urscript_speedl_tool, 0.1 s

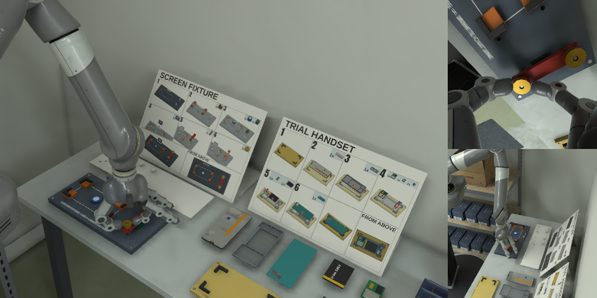R -190 915 908, 0 100 0, 94 0 35, 25, tips 0 -25 158, 30 125 156, 0 23 160, -30 125 157. Base. Camera 964, 5 58 82, 100 -8 0

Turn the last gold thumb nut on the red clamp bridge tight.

speedl(in_tool([0.000, 0.000, 0.000, 0.00, 0.00, 0.25]), a=5)
rq_move(222)
set_thumb([0.000, -0.017, 0.001])
set_index([0.000, 0.000, 0.000])
set_middle([0.000, 0.000, 0.000])
set_ring([0.000, 0.000, 0.000])
set_base([0.000, 0.000, 0.00])
